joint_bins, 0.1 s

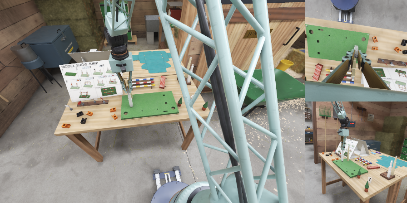R joints -33 34 105 0 41 24, 649 403 207, 0 -1 -100, -17 99 -1, 13. Torso joints 146. Base. Camera 59 213 754, 66 3 -75, 4 -100 0

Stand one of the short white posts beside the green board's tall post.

128 128 128 128 128 128 10 128 128 128 128
